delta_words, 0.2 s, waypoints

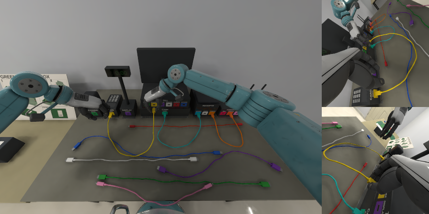R -37 398 371, 0 100 4, -100 0 1, 11, tips 16 34 124, 22 59 126, 4 60 126. L -268 366 298, -4 99 9, -94 0 -35, 26, tips 15 -26 124, 21 -68 126, 4 -67 126. Base. Head 0 46. Camera 519, 0 72 70, 100 0 0

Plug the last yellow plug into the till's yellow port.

R left 1 down 7 away 17 ccw 1 close 11t503522492i499484494m500492497 L right 0 open 1t500500500i500500500m500500500 B500500500 E500500
